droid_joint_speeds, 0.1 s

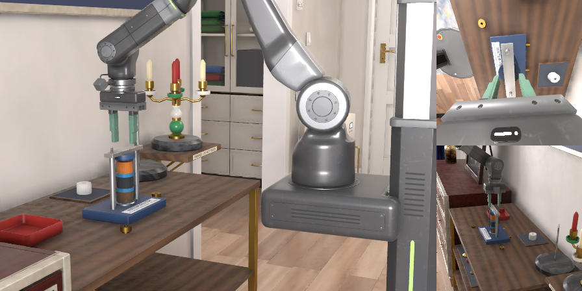R joints -11 40 84 -1 56 -78, 591 36 198, 0 -1 -100, 100 0 0, 42. Torso joints 438. Base. Camera -297 1435 476, 40 -90 -18, -91 -41 0

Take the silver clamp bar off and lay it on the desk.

[0.01, 0.07, 0.02, 0.00, -0.08, 0.00, 0.62, -0.001, 0.000, 0.000, 0.00]
